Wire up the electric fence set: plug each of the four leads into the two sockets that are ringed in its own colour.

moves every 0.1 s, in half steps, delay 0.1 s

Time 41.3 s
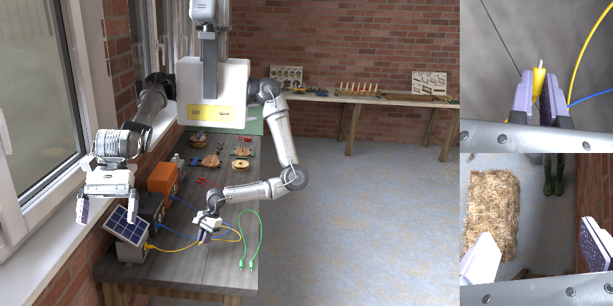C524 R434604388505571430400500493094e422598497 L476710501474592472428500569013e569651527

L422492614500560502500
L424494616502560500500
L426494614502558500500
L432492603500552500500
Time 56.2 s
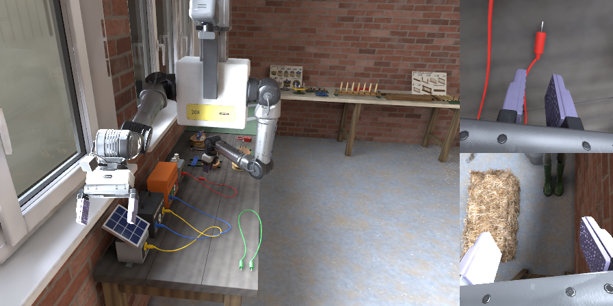C524 R434604387505571430400500493094e422598497 L474707646482598509544500590026e542669586

L496508501503500504500
L490518504503498508500
L483532507506496513500
L476542514509494519500
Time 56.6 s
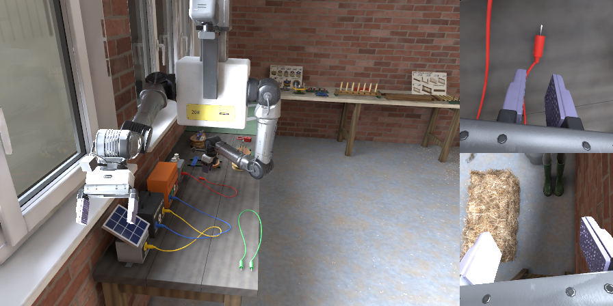C524 R434604387505571430400500493094e422598497 L473709646479597510543500590026e542669586

L476550512510494521500
L478550512509496519500
L485542507506498511500e510498513
L490530504503498506500e513498520
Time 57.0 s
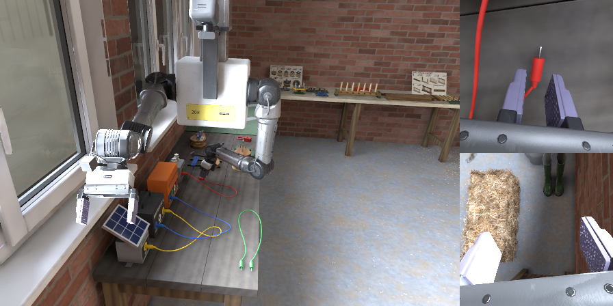C524 R434604387505571430400500493094e422598497 L468719649466593515540500592026e543669586

L499518504
L500510502
hold
hold
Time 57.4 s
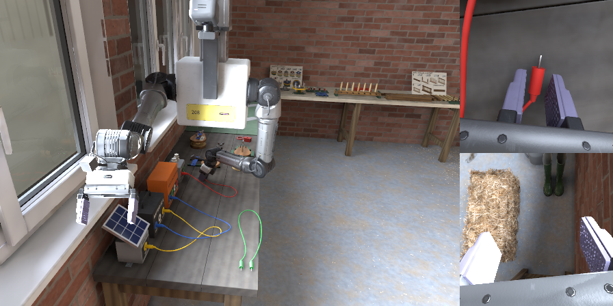C524 R434605388505571430400500493094e422598497 L467723649464592516539500592026e545668589

L500500500500500500474
hold
L500502500
hold
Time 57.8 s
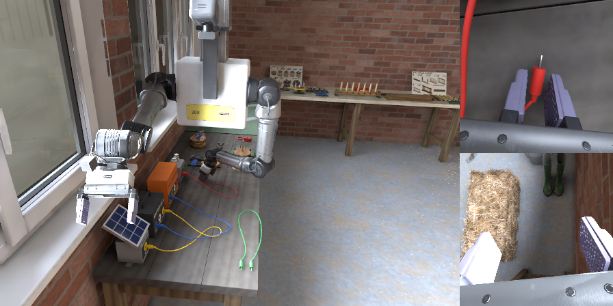C524 R434604387505571430400500493094e422598497 L467723649464592515539500592019e544668589

hold
hold
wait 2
L500494500
L500484500
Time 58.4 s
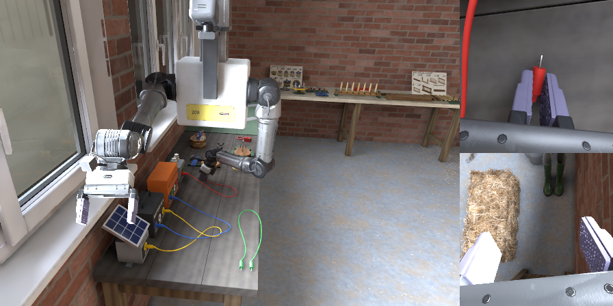C524 R434604387505571430400500493094e422598497 L467723649464592515539500592013e544668589

L500468498
L497454494
L489448480
L478448463
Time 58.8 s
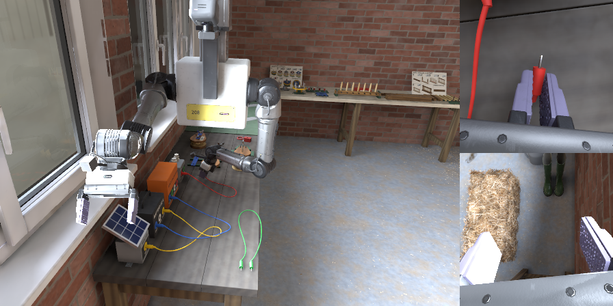C524 R434604387505571430400500493094e422598497 L467717649464592516539500592013e546668588

L467458447e484504464
L464468443e479504461
L472482452e482502466
L481490469e490502479
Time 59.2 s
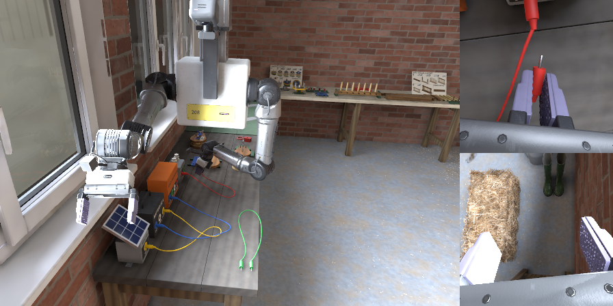C524 R434604387505571430400500493094e422598497 L461708639464592516539500592013e543669583

L491496485
hold
hold
L500500500
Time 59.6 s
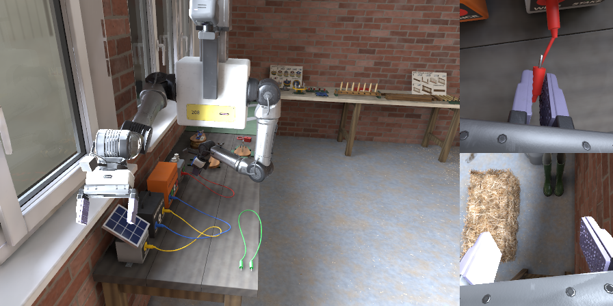C524 R434604387505571430400500493094e422598497 L459707635464592516539500592013e542669580

L498500500
L495502493500496500500
L489506482500492500500
L480510463500484500500
L471514446500476500500
